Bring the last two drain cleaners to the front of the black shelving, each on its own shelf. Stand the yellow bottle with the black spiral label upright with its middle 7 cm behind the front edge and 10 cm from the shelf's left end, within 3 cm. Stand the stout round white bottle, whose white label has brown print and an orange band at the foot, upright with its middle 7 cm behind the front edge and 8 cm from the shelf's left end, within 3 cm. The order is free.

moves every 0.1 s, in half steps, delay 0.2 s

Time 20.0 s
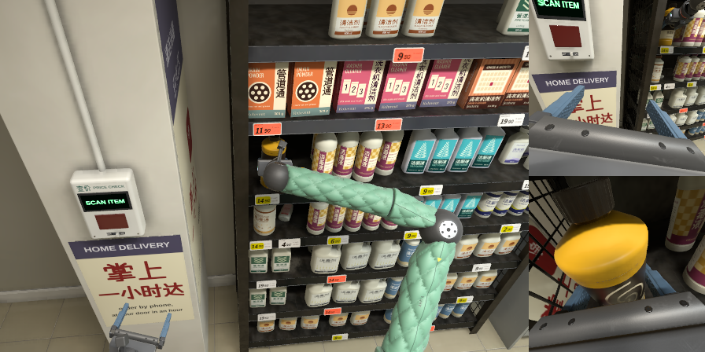C539 R510705520497541591600500503081e633703438 L422744397510507599597521489110e383839274

R502494496
hold
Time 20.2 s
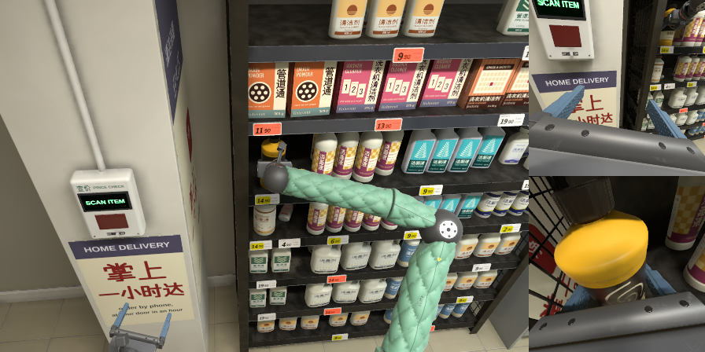C539 R510705520497541591600500503081e633703438 L422745397510507599597521489110e383839274

R502498496502500501529
hold
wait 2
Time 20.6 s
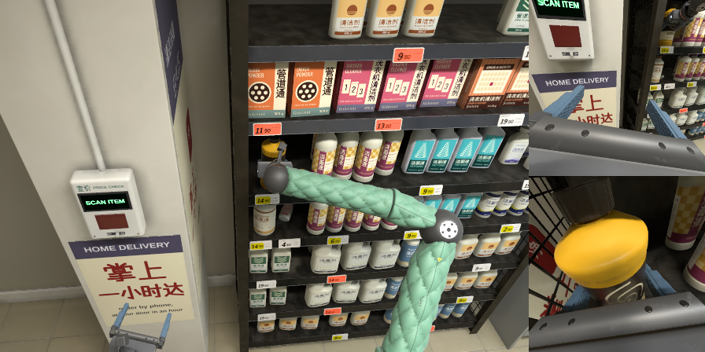C539 R510705520497540592600500503098e633703438 L422744397510507599597521489110e383839274

R500498496
R499496482
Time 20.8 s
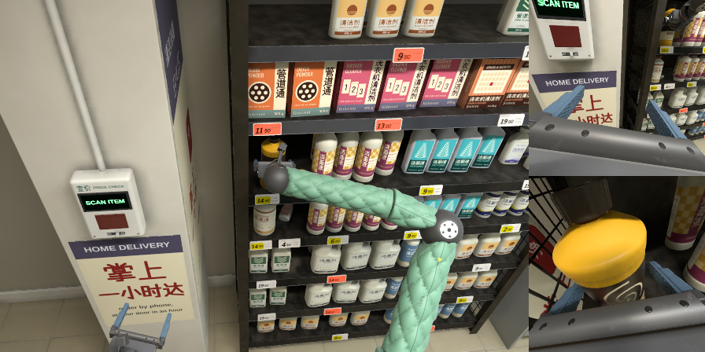C539 R510705520497540592600500503110e633703438 L422744397510507599597522489110e383839274

R501496463
R503496440
